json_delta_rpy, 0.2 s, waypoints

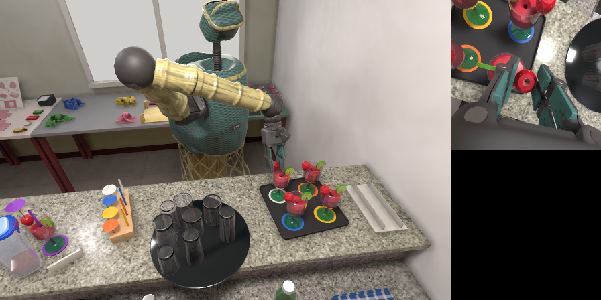R 578 -89 1292, 36 -14 -92, -36 -93 1, 31. Base. Camera 1094 -667 1954, -66 44 -61, 57 82 -2

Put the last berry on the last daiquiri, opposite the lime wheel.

{"arm": {"position": {"x": 0.0, "y": 0.0, "z": -10.0}, "rotation": {"roll": 0.0, "pitch": 0.1, "yaw": 0.0}, "grip": 0.27}, "base": {"forward": -0.2, "left": 0.0, "turn_left": -0.1}}
